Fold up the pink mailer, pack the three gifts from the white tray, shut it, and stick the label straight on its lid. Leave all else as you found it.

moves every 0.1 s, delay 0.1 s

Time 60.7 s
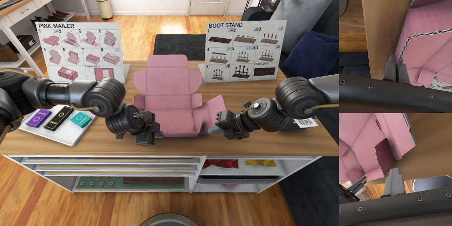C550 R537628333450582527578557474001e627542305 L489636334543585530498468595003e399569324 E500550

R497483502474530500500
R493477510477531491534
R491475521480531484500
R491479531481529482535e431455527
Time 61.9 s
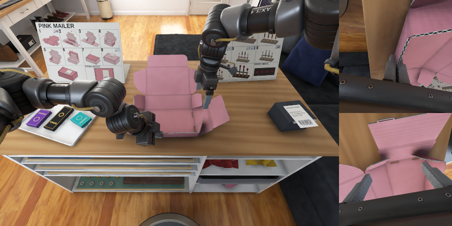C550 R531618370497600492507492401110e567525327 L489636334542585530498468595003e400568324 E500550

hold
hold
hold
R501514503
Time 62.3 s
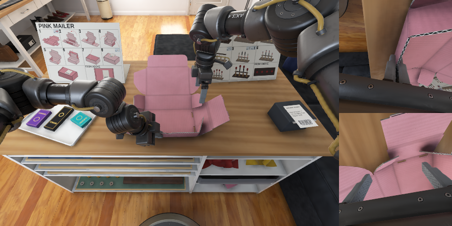C550 R530618375500599489501489401110e557529328 L489636334543585530498468595003e399569324 E500550

R501527504500499499500e497523505
R501530501e499528506
R501523497499499500500e503519504
R502509489499499500500
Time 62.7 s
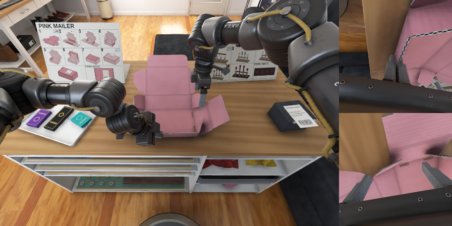C550 R531628375501599489502489401110e557538329 L489636334543585530499468595003e400569323 E500550

R501497481
R501492476 L500507501495501501500
R501494474 L500506502492501501500
R501498476500500500500 L500506502490501500500
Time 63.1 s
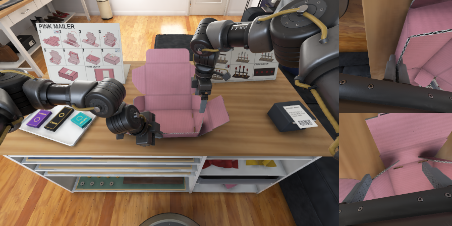C550 R531627368501599490502490401110e567534329 L489636335543586528499470595003e399569324 E500550

R501502478501500500500 L500506502491501500500
R501505480504500500500 L500507501494501501500
R501507482507500500500
R501505489505500500500
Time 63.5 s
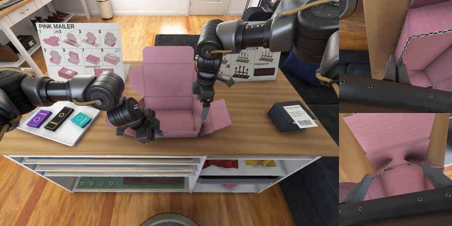C550 R531626360501600494502494400110e574532328 L489636335543588521499477597003e399568324 E500550

hold
L501507501497500501500
hold
hold
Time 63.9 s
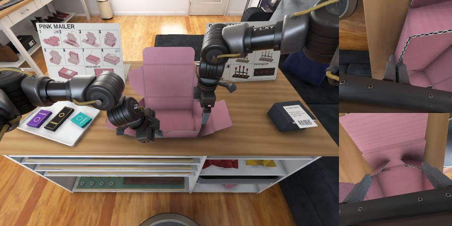C550 R531627358501600500502500400110e578532328 L489636335543588521500477597003e399568324 E500550

hold
L501507500498500501527
Le502498502
hold
hold
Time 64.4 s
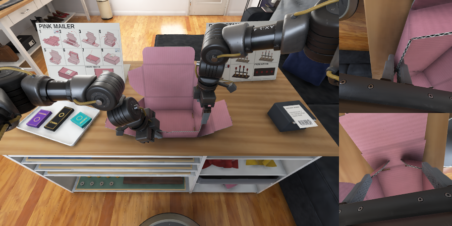C550 R531626357501600500502500400110e578531327 L489637335543588520500478598023e399567324 E500550

hold
hold
L497493499
L492481498
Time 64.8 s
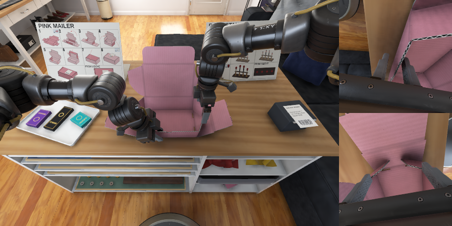C550 R531626357501600500502499400110e578531327 L489637335542589519500479598030e399567324 E500550

L488471496500499500500
L486468495
R499504500 L478476494503506500494
R497505500 L464491494510519500500
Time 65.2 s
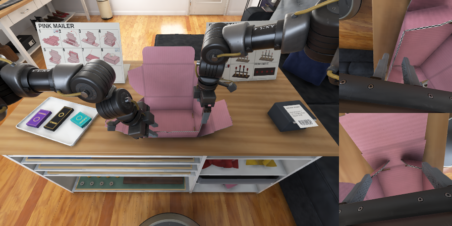C550 R531626357501600500502500400110e577531327 L482624332543588520502477597030e392558322 E500550

R494505501e494500501 L453502493516528500488
R492505501500499500500 L447507492518531500500
R493506500 L448507492518532500494
R495507500 L452507493518533500500
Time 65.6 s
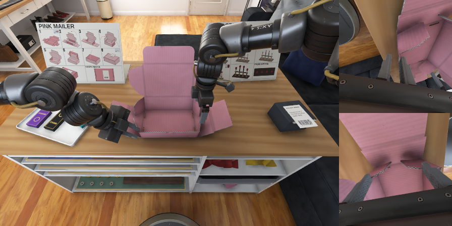C550 R529626358501600500503500400109e576531327 L462626329551583520540456580012e367563304 E500550

R495507500 L459511496518533498497
R494508501500500500500 L468516499518532495500
R495508501500500500497 L477522502518532492500e479512465
L484525504518532490500e490511480
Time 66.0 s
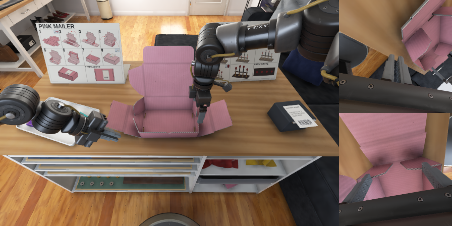C550 R527626358501600501503500400109e574531328 L448632328565575514565436541008e353568285 E500550

R499508500 L489524511516530490493
L492522520514526490500
L495516532510517492500
L497509544505508495500
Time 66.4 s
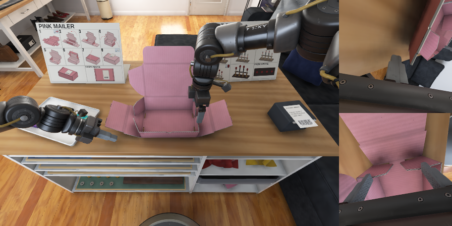C550 R527626358501600501503500400106e573531328 L444640333577564503564423506000e353571284 E500550

L502497542501502496523
L508486528500500497500
L513479514500500497540
L518477510500500497540
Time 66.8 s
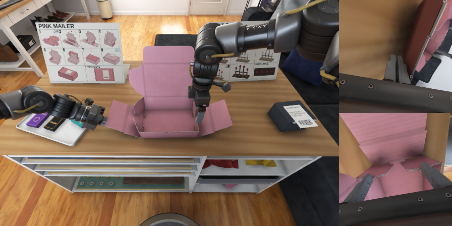C550 R527626358501600501503501400107e573531328 L446637347580559501559420501010e360573293 E500550

L523479507500500498537
L526481504
L528484502500499500514
L530487502500500501500
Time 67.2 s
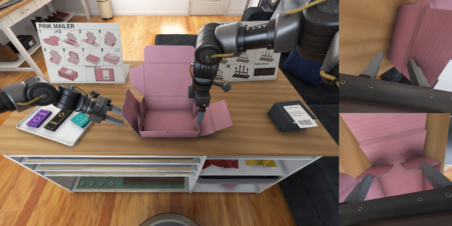C550 R527626358501600501503501400107e573531328 L455629349582558501558418501060e362572297 E500550

R500508500500500500484 L530490502500500502500
R499509501 L530493501500500504500
R499510501500500500470 L524495501
R499512501 L513498501500500502500
